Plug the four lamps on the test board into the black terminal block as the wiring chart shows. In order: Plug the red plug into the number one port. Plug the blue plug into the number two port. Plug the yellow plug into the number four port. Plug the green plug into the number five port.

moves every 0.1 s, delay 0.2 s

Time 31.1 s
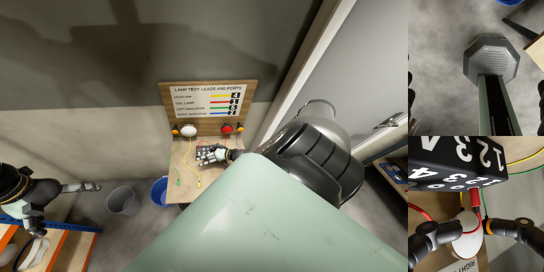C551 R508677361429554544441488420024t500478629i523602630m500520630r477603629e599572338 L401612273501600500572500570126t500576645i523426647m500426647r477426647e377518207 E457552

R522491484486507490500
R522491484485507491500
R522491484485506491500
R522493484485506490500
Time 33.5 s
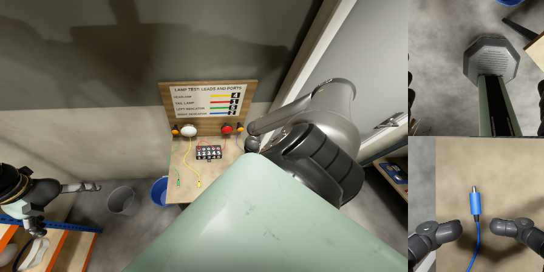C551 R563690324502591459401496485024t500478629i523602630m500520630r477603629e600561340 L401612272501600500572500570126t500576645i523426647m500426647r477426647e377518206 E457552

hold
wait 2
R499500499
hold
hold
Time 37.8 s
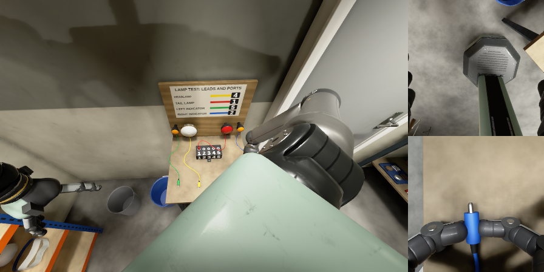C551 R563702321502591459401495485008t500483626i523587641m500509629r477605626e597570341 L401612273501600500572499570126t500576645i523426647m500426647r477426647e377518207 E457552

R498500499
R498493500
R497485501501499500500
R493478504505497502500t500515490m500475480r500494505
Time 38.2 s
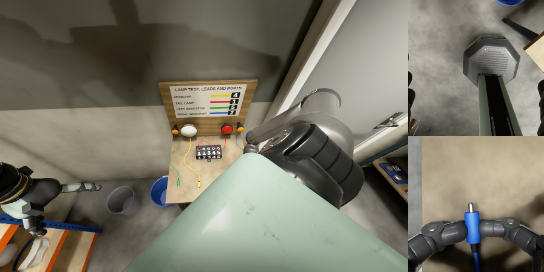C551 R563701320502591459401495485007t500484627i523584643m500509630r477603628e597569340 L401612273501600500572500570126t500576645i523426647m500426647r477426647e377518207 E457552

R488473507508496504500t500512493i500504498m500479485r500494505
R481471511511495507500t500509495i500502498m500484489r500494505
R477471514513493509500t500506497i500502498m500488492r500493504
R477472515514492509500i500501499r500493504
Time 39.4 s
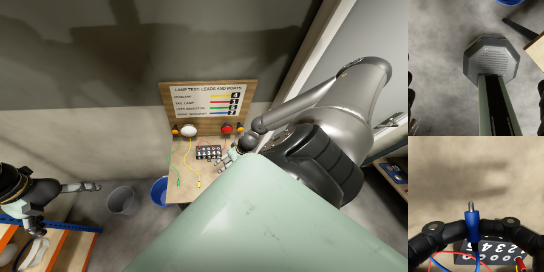C551 R533671342474596506415480452007t500484628i523580644m500509630r477580644e604546336 L401612273501600500572500570126t500576645i523426647m500426647r477426647e377518207 E457552

R463486526515492510500t500508495m500486490
R463486526515492509500t500510494m500483488
R463486526515493509500m500484489
R465488525514493510500t500507497i500499500m500488493r500499501
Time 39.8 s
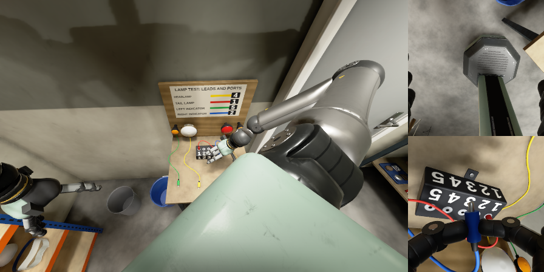C551 R516665354459588523424481438007t500484628i523577645m500509630r477578645e603550338 L401612273501600500572500570126t500576645i523426647m500426647r477426647e377518206 E457552

R468492523515492510500t500508495m500486491
R477501518515492509500t500510494i500501500m500483489
R487511513515492509500t500512493m500481487
R496518510515492510500t500513492m500479484r500500499
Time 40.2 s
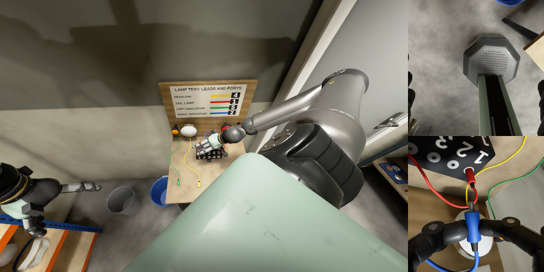C551 R501660365443574535434485426007t500484628i523576645m500509630r477577646e600558340 L401612273501600500572500570126t500576645i523426647m500426647r477426647e377518206 E457552

R501523507514493510500t500515491m500477482
R502525506514493509500t500516490m500476481
R501525505514493508500t500517489m500474480r500501500
R501523503510495506500t500516490i500499500m500475482
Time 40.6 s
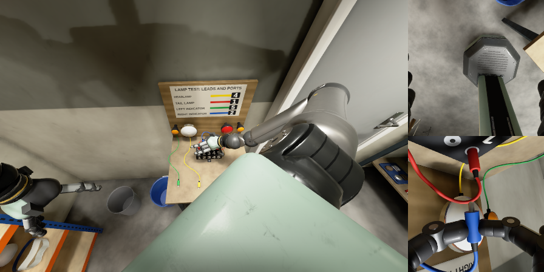C551 R498669371429557542445493417007t500484628i523578645m500509630r477577645e597571339 L401612273501600500572500570126t500576645i523426647m500426647r477426647e377518206 E457552

R501520501506497504500t500514492m500477485r500499501e489525498
R501514500503499502500t500511494i500497501m500482489r500497501e491517499
R500508500t500509496m500486492e495510499
Ri500499500r500499500e497505500
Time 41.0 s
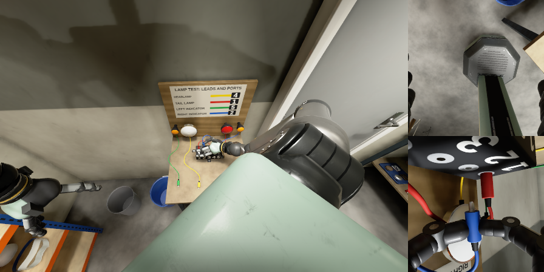C551 R498678373422545543451500413007t500484628i523577645m500509631r477577645e593582338 L401612273501600500572500570126t500576645i523426647m500426647r477426647e377518206 E457552

R500500498i500501500r500501500
hold
hold
R501504498502500504500i500501500m500485491r500501499
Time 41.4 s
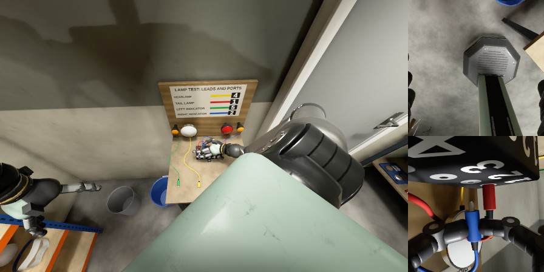C551 R498680373422545544451500413007t500484629i523577646m500509631r477576646e593583338 L401612273501600500572500570126t500576645i523426647m500426647r477426647e377518206 E457552

R502508497503500508500
R502510496502500506500t500510495m500484490
R501508498501500503500t500509495m500485491
R501506498
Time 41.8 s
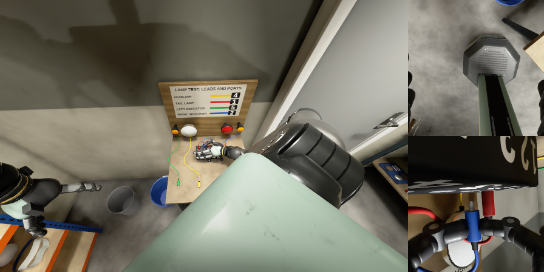C551 R499683372419538545451498413007t500484629i523578646m500509631r477577645e591589336 L401612273501600500572500570126t500576645i523426647m500426647r477426647e377518206 E457552

R501504499
R500503498
R500502498500500500500t500511494m500483489
Rt500513493m500480487
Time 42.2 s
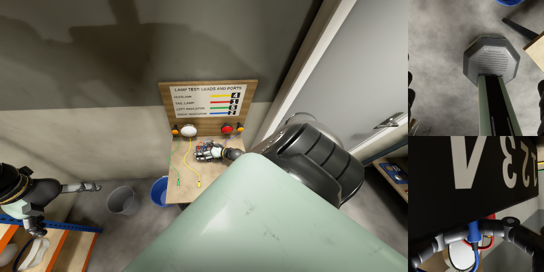C551 R499685372419537545451498413007t500484629i523578646m500509631r477577645e590591335 L401612273501600500572500570126t500576645i523426647m500426647r477426647e377518207 E457552

R500501498t500514492m500478484
Rt500517490m500475481
R501503498t500518488m500473478
R501505497
R501508497m500472478
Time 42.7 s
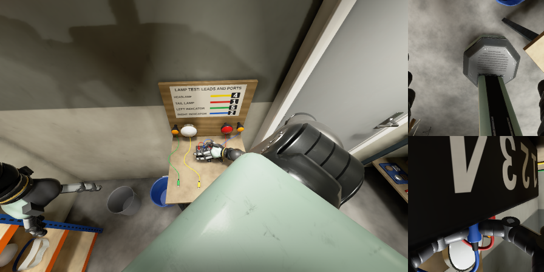C551 R499685372418536545451498413007t500485629i523578646m500509631r477577645e590591335 L401613273501600500572500570126t500576645i523426647m500426647r477426647e377518207 E457552

R502510497
R503511496
R503511496
hold
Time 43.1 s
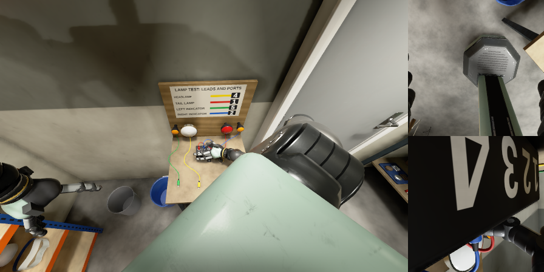C551 R499686373418536545451498413007t500485629i523578646m500509631r477577645e589593335 L401613273501600500572499570126t500576645i523426647m500426647r477426647e377518207 E457552

hold
R502505497499500499500
R501502497
R500500498500500500500
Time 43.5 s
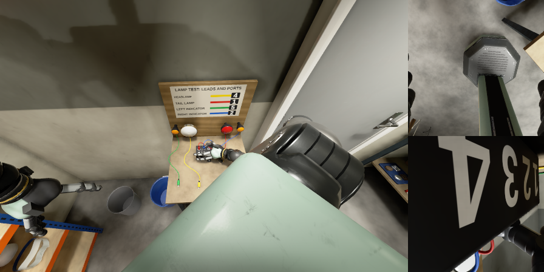C551 R499687373418536546451498413007t500485629i523578646m500509631r477577645e589593335 L401613273501600500572499570126t500576645i523426647m500426647r477426647e377518207 E457552

R499497499
hold
Rt500517489m500474480
Rm500473479
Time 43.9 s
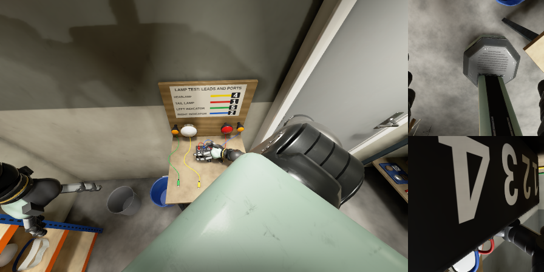C551 R499686372418536545451498413007t500485629i523578646m500509631r477577645e590593334 L401612273501600500572500570126t500576645i523426647m500426647r477426647e377518206 E457552

Rt500518488m500472478
Ri500500499r500501500
Rt500513492i500507496m500480485r500507497
Rt500502498i500514492m500497495r500516491
Rt500494501i500519489m500510499r500519489
Rt500492502i500514491m500512500r500516489
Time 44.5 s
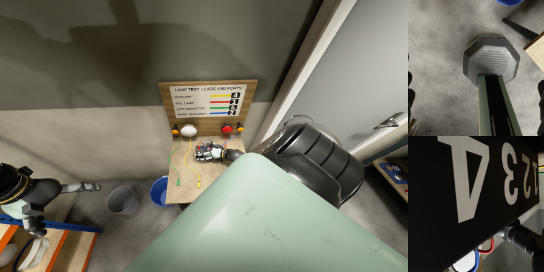C551 R499686372418536545451498413007t500485629i523583642m500510631r477584642e589593334 L401612272501600500572500570126t500576645i523426647m500426647r477426647e377518206 E457552

Rt500492502i500512491m500512501r500511492
Rt500494500i500508493m500506501r500505495
Rt500496499m500501500r500504496
Rt500497499r500504496
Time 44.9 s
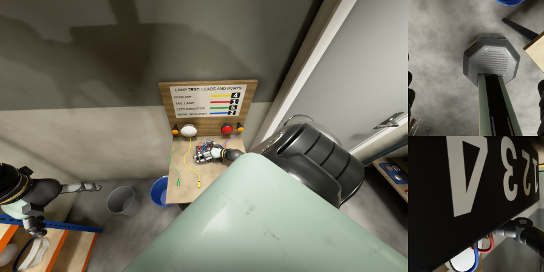C551 R499686373418536545451498413026t500477630i523600631m500522631r477599632e590593335 L401613273501600500572500570126t500576645i523426647m500426647r477426647e377518207 E457552

R503499498i500501499r500502498
R505498496t500499500
R509494493
R513490490t500501500r500502498
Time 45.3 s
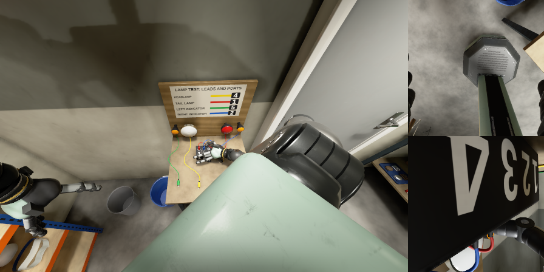C551 R500686372418536545451498413028t500475628i523602629m500521631r477598633e590592334 L401613273501600500572500570126t500576645i523426647m500426647r477426647e377518206 E457552

R513486487497502498500t500502501
R509485485494503496500
R503487484490505494500t500502500r500502498
R498490483487507493500
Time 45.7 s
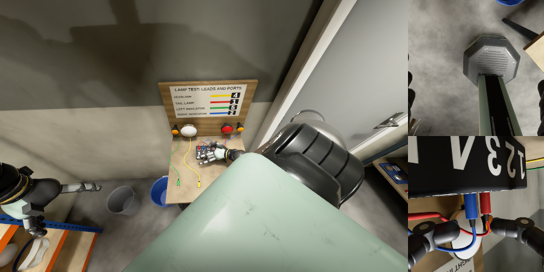C551 R505681367421540546448496415027t500476629i523602629m500521631r477597634e595584335 L401612273501600500572500570126t500576645i523426647m500426647r477426647e377518207 E457552

R496490483486507492500t500501500r500503497
R495491483486507492500
R495490483485507492500r500505496
R495491482485507491500
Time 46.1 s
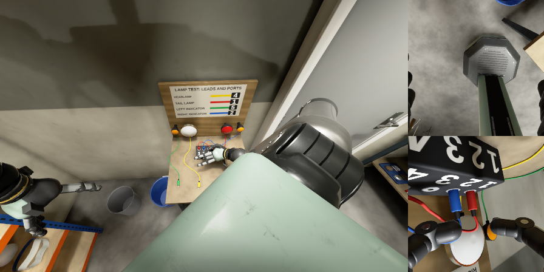C551 R504677360432558544438486423026t500477629i523602629m500521631r477595636e598575338 L401613273501600500572500570126t500576645i523426647m500426647r477426647e377518207 E457552

R495491483485507491500
R495491483485507491500r500504496
R495492483485507491500r500504496
R494494483485508492500
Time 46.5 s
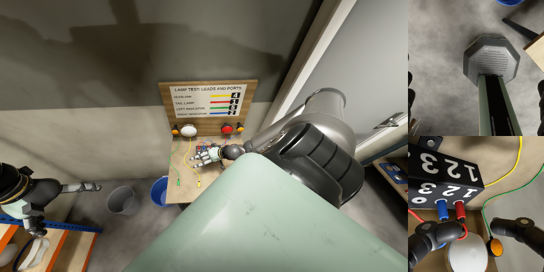C551 R502674352445576535428478434025t500478629i523602629m500521631r477599632e598567340 L401612273501600500572500570126t500576645i523426647m500426647r477426647e377518207 E457552

R494498483485508492500r500503498
R495502483485507491500
R495506483484507491500r500504496
R495510484484507491500r500502498
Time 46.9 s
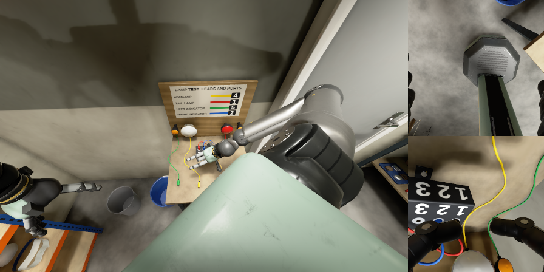C551 R500673345459589522418475448025t500478629i523602629m500521631r477600631e595568342 L401612273501600500572500570126t500576645i523426647m500426647r477426647e377518207 E457552

R495512483485507491500e474521511
R495512483485508491500
R494511483484508491500
R495512482484507491500
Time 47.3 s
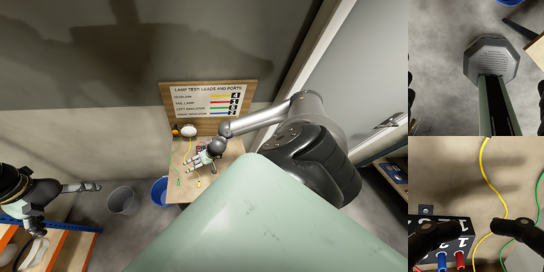C551 R498678338473596505410477463025t500478629i523602629m500521631r477602629e586577346 L402613273501600500572500570126t500576645i523426647m500426647r477426647e377518206 E457552

R495512483485507491500
R495511483485508491500
R495511483485508491500
R496512483485507491500
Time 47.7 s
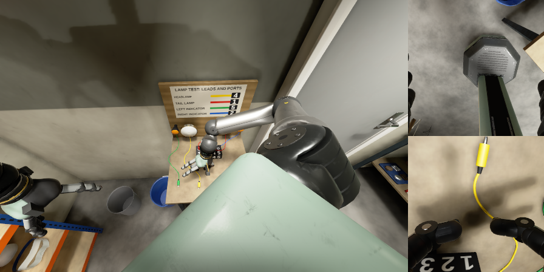C551 R497684330486598484404483479025t500478629i523602629m500521631r477602629e575585348 L402613272501600500572500570126t500576645i523426647m500426647r477426647e377518206 E457552

R496512484486507491500
R496511485487506492500
R497508488490505494500
R498504492494503497500
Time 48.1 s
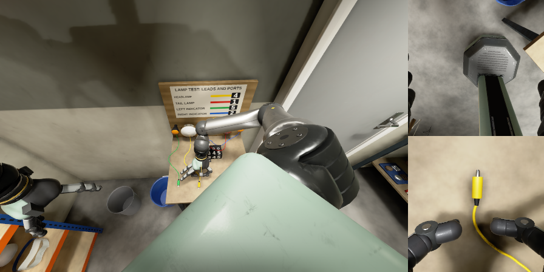C551 R495689323496593464401493492025t500478629i523602629m500521631r477602629e565592348 L402613272501600500572500570126t500576645i523426647m500426647r477426647e377518206 E457552

R500501496497501499500
hold
hold
hold
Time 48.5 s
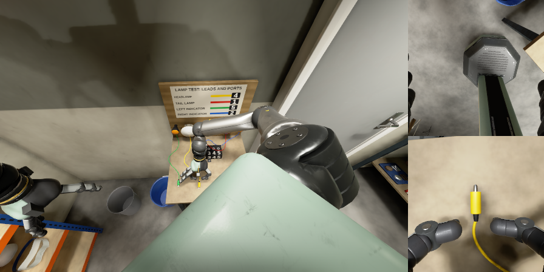C551 R495690321498591459400496495025t500478629i523602629m500521631r477602629e562594348 L402613272501600500572500570126t500576645i523426647m500426647r477426647e377518206 E457552

R500505496500502500500
R499510492500503500500
R500515489501503500500
R500518489501504500500
R500517491
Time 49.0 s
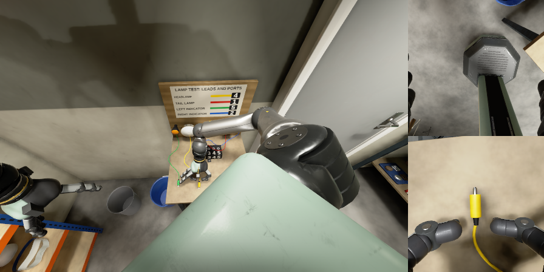C551 R494693319497591459400496498025t500478629i523602629m500521631r477602629e562596347 L402613272501600500572500570126t500576645i523426647m500426647r477426647e377518206 E457552

R500514496
R500511498
R500509498
R501507499
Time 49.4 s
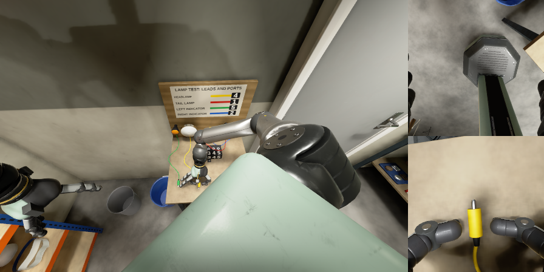C551 R494701317496591459400496501025t500478629i523602629m500521631r477602629e561599345 L402613272501600500572500570126t500576645i523426647m500426647r477426647e377518206 E457552

R501507499
R500507499
Rt500498502
Rt500500501i500498502m500496499r500496504
